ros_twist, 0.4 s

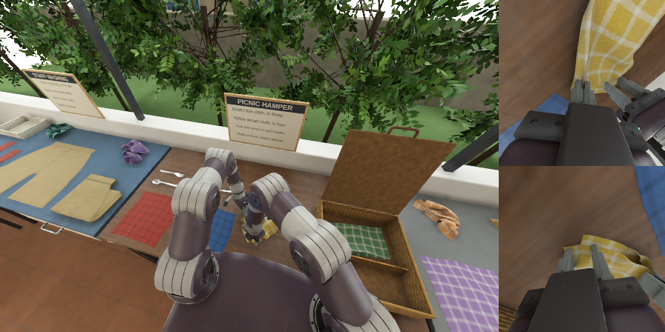R 303 76 14, 0 1 -100, 44 90 0, 36. L 402 149 41, -30 -31 -90, -64 -64 43, 4. Base. Head 15 48. Camera 19 22 878, 64 17 -75, 26 -97 0

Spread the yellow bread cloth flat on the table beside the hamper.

right_twist: {linear: {x: 0.000, y: 0.000, z: -0.001}, angular: {x: 0.00, y: 0.00, z: 0.00}}
right_gripper: {position: 0.028}
left_twist: {linear: {x: 0.000, y: 0.000, z: 0.000}, angular: {x: 0.00, y: 0.00, z: 0.00}}
left_gripper: {position: 0.006}
cmd_vel: {linear: {x: 0.000, y: 0.000}, angular: {z: 0.000}}
head: {pan: 0.00, tilt: 0.00}
